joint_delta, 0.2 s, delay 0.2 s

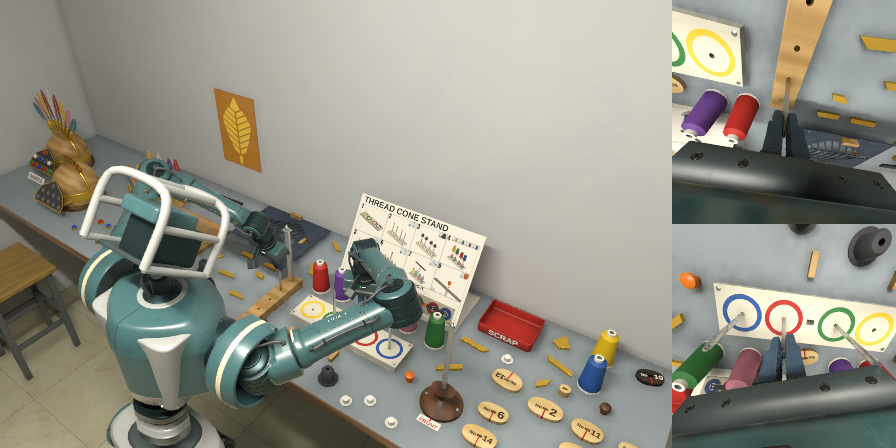R joints 110 38 -120 95 -76 72 -149, 491 -197 128, 2 0 -100, -35 94 -1, 7. L joints 116 29 -126 107 -95 57 -103, 501 126 129, 35 0 -94, 1 100 0, 7. Torso joints 410. Base. Camera -440 -798 1204, 65 49 -58, 59 -81 -2

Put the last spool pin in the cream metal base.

R503501502502502506502515 L533493534494550537480493
